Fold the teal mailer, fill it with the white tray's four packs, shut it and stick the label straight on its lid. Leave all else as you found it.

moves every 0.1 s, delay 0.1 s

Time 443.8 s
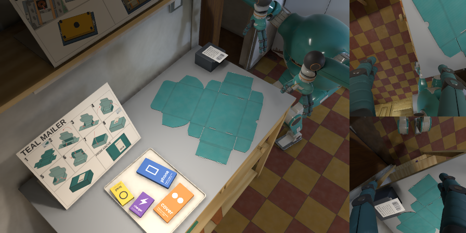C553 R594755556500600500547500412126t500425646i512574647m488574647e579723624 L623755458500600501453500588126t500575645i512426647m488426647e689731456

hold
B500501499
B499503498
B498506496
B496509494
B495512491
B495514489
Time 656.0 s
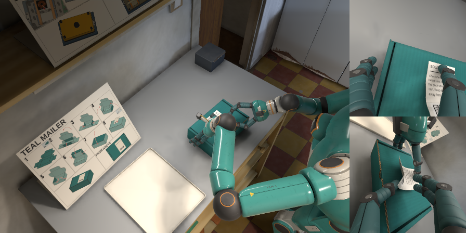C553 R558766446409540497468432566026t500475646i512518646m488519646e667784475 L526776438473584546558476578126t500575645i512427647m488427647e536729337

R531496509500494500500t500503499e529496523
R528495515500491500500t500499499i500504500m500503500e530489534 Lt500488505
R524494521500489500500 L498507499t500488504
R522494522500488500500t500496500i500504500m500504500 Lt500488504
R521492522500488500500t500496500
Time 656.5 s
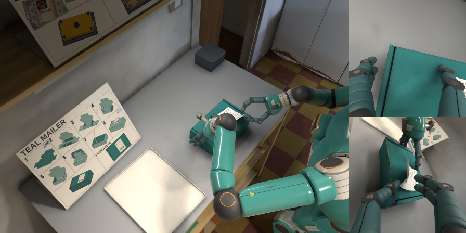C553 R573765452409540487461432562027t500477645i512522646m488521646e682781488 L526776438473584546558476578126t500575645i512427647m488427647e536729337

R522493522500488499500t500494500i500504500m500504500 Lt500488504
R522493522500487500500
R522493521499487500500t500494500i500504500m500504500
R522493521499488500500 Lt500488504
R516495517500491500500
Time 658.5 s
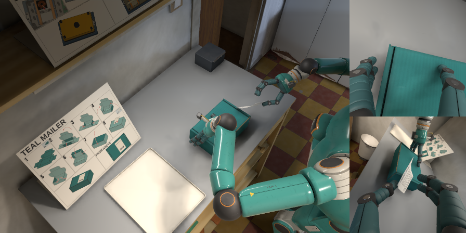C553 R590759467418540460444432546037t500473645i512527646m488527646e707757510 L526776438473584546558476578126t500574646i512427647m488427647e536729337

R501502499t500506498i500495499m500495499
R500502500t500501500i500499500m500499500
R500502500t500502499i500498499m500498499
R500502499t500499500i500501500m500501500
R500502499t500501500i500499500m500499500 Lt500488504
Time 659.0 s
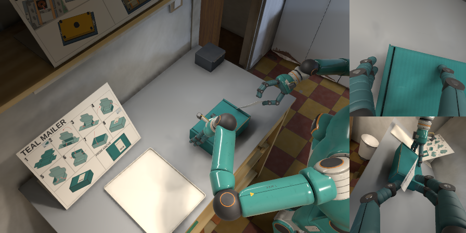C553 R591760466418540460444432546025t500480643i512522645m488522645e708757510 L526776438473584546558476578126t500574646i512427647m488427647e536729337

R500503499t500499501i500501501m500501501
R501502500t500501500i500499500m500499500
R501502500t500499500i500501500m500501500
R501502499t500502499i500498499m500499499
R501503498m500498499
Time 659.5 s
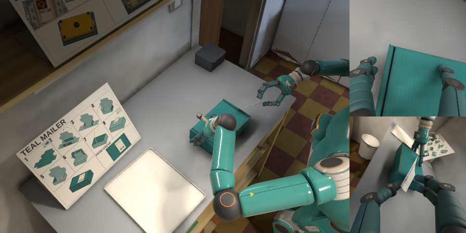C553 R592761466418540460444432546024t500480643i512522645m488521645e709757510 L526776438473584546558476578126t500574646i512427647m488427647e536729337

R500502499t500506499i500494499m500494499
hold
Rt500505500i500495500m500495500
Rt500504500i500496500m500496500
Rt500504500i500496500m500496500
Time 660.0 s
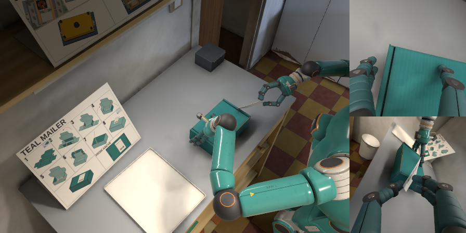C553 R592762465418540460444432546014t500486642i512516644m488516644e709758509 L526776438473584546558476578126t500574646i512427647m488427647e536729337

Rt500504499i500496499m500496499
Rt500504499i500496499m500496499
Ri500496500m500496500
Rt500498501i500500501m500500501
Rt500497502i500502502m500502502
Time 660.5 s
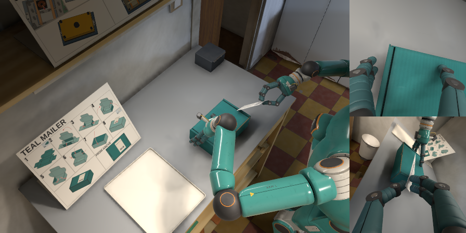C553 R592762465418540460444432546003t500491642i512511644m488511644e709758509 L526776438473584546558476578126t500574646i512427647m488427647e536729337

Ri500502501m500502501
Rt500500501i500500501m500500501
Rt500502500i500498500m500498500
Rt500503499i500497499m500497499
Rt500504499i500497499
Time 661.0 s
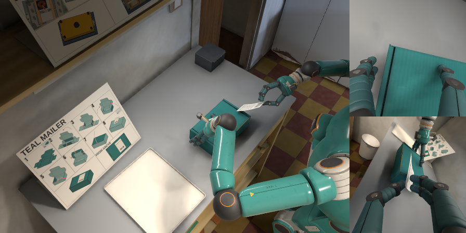C553 R592762465418540460444432546006t500489643i512512645m488511645e709758509 L526776438473584546558476578126t500574646i512427647m488427647e536729337

Rt500504499i500497499m500497499
Rt500503499
Rt500501500
Rt500501500i500498500m500498500
L499501500500500500500
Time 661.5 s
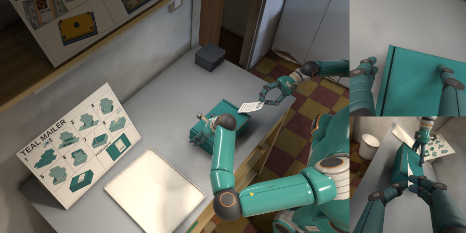C553 R592762465418540460444432546000t500493642i512509644m488508644e709758509 L526776438473584546558476578126t500574646i512427647m488427647e536729337

Rt500502500
Ri500498500 Lt500491503
Rm500498500 Lt500493502
Rt500503499i500497499 Lt500495501
Rm500497499 L498504499497499501500
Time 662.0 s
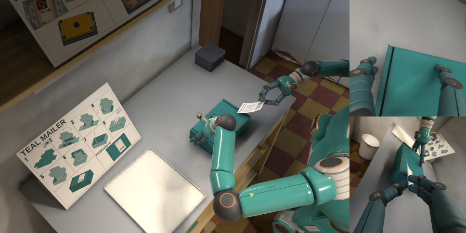C553 R592762465418540460444432546000t500493643i512508645m488508645e709758509 L526776439473584548558475577126t500570647i512427647m488427647e536729337

R500502499t500504499i500497499m500496499 L497508497495498502500t500496501
R501502499499500499500 L496511496494498502500t500496501
Rt500504498i500496499 Lt500495502
R499501501t500505498m500495498
Ri500495499
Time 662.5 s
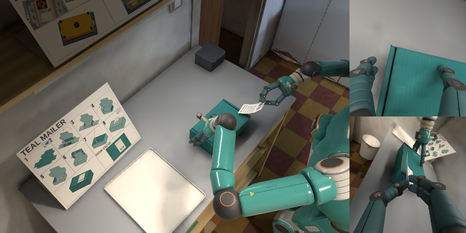C553 R593762465418541459443432547000t500494644i512508645m488508646e710758509 L525776438472585545558477579126t500575645i512427647m488427647e536729337

hold
Rt500506498i500495498m500495498 L499509499
Rt500506497m500494498 Lt500491504
R499500501t500507497i500495498 Lt500490504
hold
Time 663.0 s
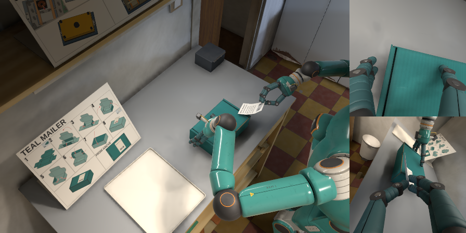C553 R593762465418541459443432547000t500494644i512507646m488507646e710758509 L525776438472585546558477578126t500576645i512427647m488427647e536729337

Ri500494498m500493497
Rt500507497 Lt500489504
R500500501
hold
R498493501 L499507499
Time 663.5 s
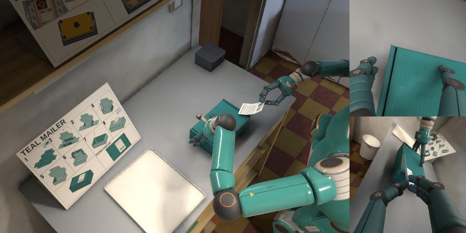C553 R593762465418541459443432547000t500494644i512507646m488507646e710758509 L525776438472584546558477578126t500576645i512427647m488427647e536729337

R496483501 L499504499t500488504
R491478499501501500500 L499502499
R484480497502502500500 L498499499
R475485494502503500500 L496490497
R468490492503504500500 L494477493497499501500
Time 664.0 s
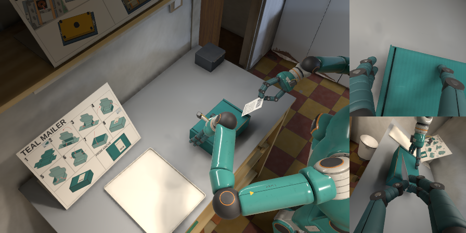C553 R589754465418541461444432547000t500494644i512507646m488507646e703756512 L526775438472585544558478579126t500572646i512427647m488427647e536728338

R465493492505505500500 L490473487t500500501
R466494491505505500500 L485478480499499500500t500507498
R466495490504505500500 L481483475t500509497
R466497488504505500500 L480485474500499500500
R466499486505505500500 L486490481
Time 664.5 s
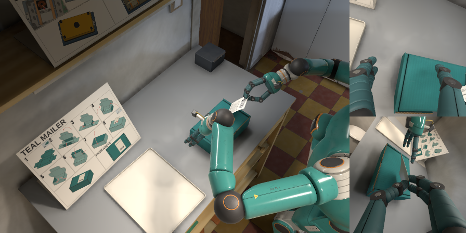C553 R570749460415544471448428546000t500494644i512507646m488507646e678758510 L519764429471586541557481580126t500571647i512427647m488427647e536720331

R467501485505505500500 L495497492500499500500
R467501486504506501500 L499500499
R468501486504505501500
R478501489503503500500
R491500495
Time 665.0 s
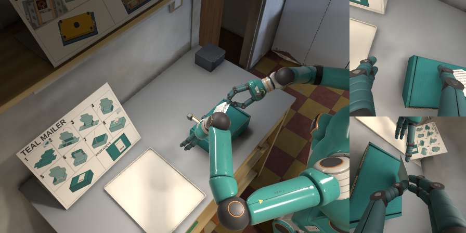C553 R552749452412545483452424544000t500494644i512507646m488507646e656759500 L515761424470586541556481581126t500574646i512427647m488427647e538717326

hold
hold
hold
hold
hold
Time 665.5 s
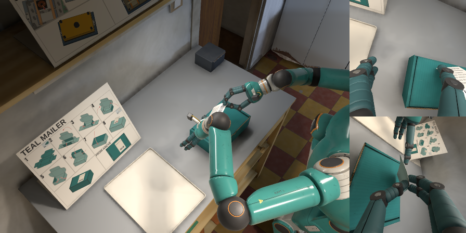C553 R550749451412545485453423544000t500494644i512507646m488507646e654758499 L516761424470586541556481581126t500574646i512427647m488427647e538717326

R501501500
hold
R500501500
hold
hold
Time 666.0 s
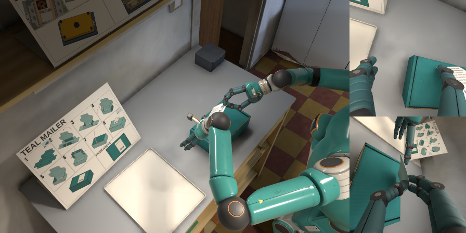C553 R550749451412545485453423544000t500494644i512507646m488507646e654759499 L515761424470586541556481581126t500574646i512427647m488427647e538717326

R502505500497507503500 L502507503
R504510500493513506500 L505513505
R505513499492514507500 L506515506
R506513498492514507500 L506513506
R508515495494510504500 L504509503
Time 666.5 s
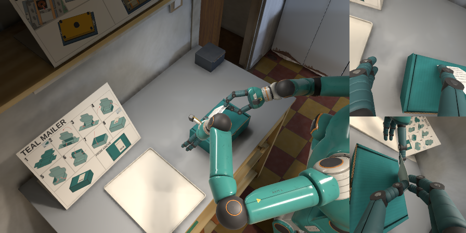C553 R551753451407537496468425558000t500494644i512507646m488507646e657768492 L517766426470586541556481581126t500574646i512427647m488427647e537719328

R509516493496505501500
R508517493498502499500
R508517493498501499500
R507517493498500498500
R506517494498500498500e508505498
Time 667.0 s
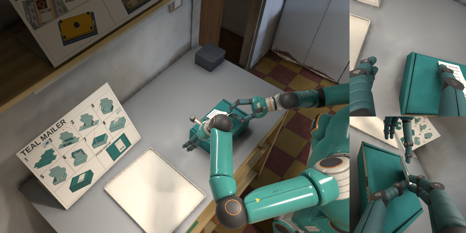C553 R556762448407536501473429565000t500494644i512507646m488507646e663778484 L518767427470586541556481581126t500574646i512427647m488427647e537721328

R503510497499500499500e505502500
hold
hold
R500501500
hold
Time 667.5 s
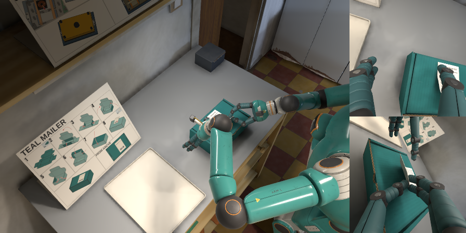C553 R557766447407538500472430566000t500494644i512507646m488507646e666780483 L518767427470586541556481581126t500574646i512427647m488427647e537721328

hold
hold
L500500501
hold
hold
hold
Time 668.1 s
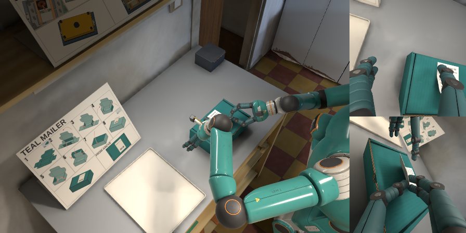C553 R557766447407538500472430566000t500494644i512507646m488507646e666780483 L518767427470586541556481581126t500574646i512427647m488427647e537721329

L509503510
L517506520
L520508524
L519509522
L512512513
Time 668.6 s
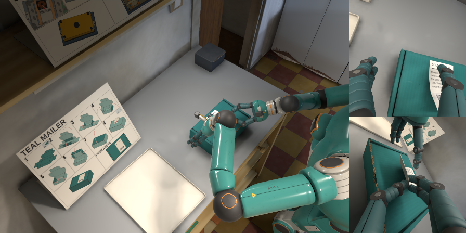C553 R557766447407538500472430566000t500494644i512507646m488507646e666780483 L524770434470586541555481581126t500574646i512427647m488427647e536725336

L505516505
L501518501
L500517500
L500514499
Lt500497501
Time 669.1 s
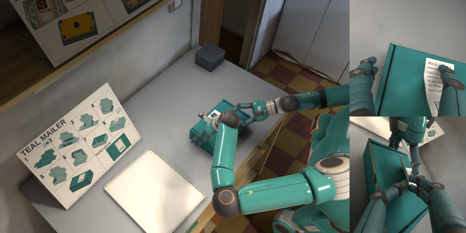C553 R557766447407538501472430566000t500494644i512507646m488507646e666779483 L527776438470585543555479581126t500577645i512427647m488427647e536730339

hold
Lt500494502
Lt500494503
Lt500493503
Lt500492503
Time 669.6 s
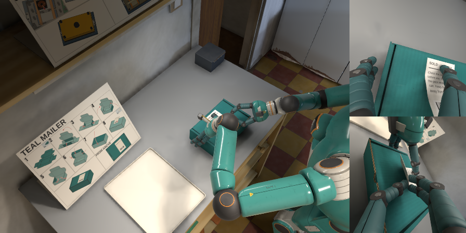C553 R557766446407538500472430566000t500494644i512507646m488507646e666780483 L527777438471585545555477580126t500578644i512427647m488427647e536730338

L501510499t500492503
L500511498t500491504
hold
Lt500489505
hold
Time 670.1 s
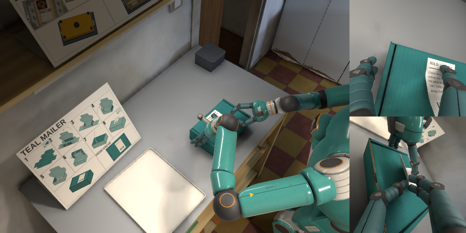C553 R557766447407538500472430566000t500494644i512507646m488507646e666780483 L527777438471584545555476580126t500578644i512427647m488427647e537730337

Lt500488505
L500510499494499502500t500487505
hold
Rt500508496i500493497m500494498 Lt500486505
Rt500506497i500495497m500495498
